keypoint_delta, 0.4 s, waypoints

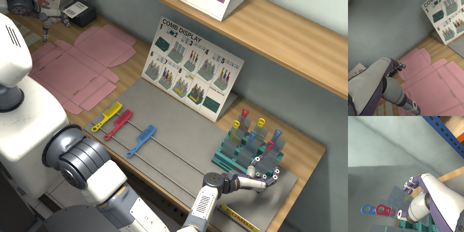R 377 1100 594, 61 0 80, 77 23 -59, 46, tips 16 15 124, 24 76 125, 6 76 125, -10 43 56, -22 42 51. L -425 977 1102, 0 100 0, -61 0 -79, 96, tips 15 12 123, 21 -106 124, 4 -106 125, -13 -107 122, -28 -104 102. Camera 1272, 4 81 58, 100 -4 0

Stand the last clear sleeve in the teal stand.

R503510497509504493487496511t501514498i500492499m500494499r500500500l501499500 L500500500
